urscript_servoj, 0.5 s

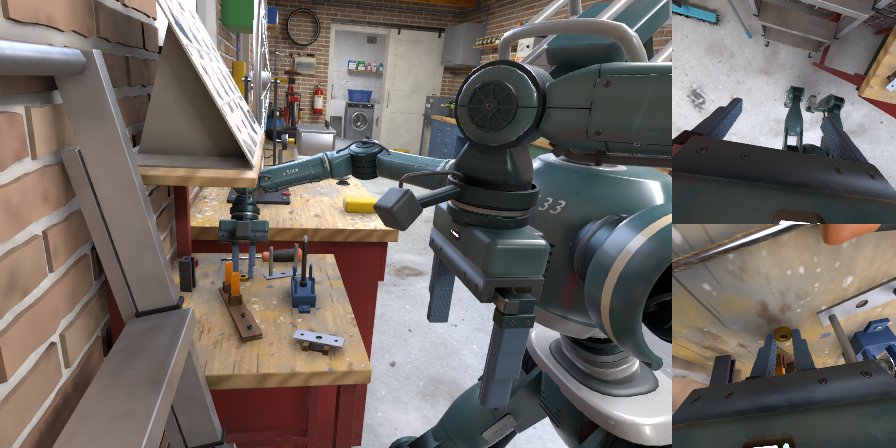R joints 95 49 -112 60 -47 74 -90, 557 -325 17, 0 50 -87, -100 0 0, 22. L joints -11 126 35 123 -50 86 -133, 320 266 227, 0 0 -100, 0 -100 0, 110. Torso joints 301. Base. Camera 491 575 444, -15 -94 -32, -99 13 6
servoj([1.6529, 0.8615, -1.9516, 1.0451, -0.8204, 1.2881, -1.5704]) # right
rq_move(203) # right
servoj([-0.1922, 2.1977, 0.6124, 2.1477, -0.8659, 1.5086, -2.3296]) # left
rq_move(0) # left
set_torso([0.301])
set_base([0.000, 0.000, 0.0000])

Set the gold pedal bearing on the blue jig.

servoj([1.7919, 1.0089, -1.9529, 1.4436, -0.9233, 1.1374, -1.3091]) # right
rq_move(255) # right
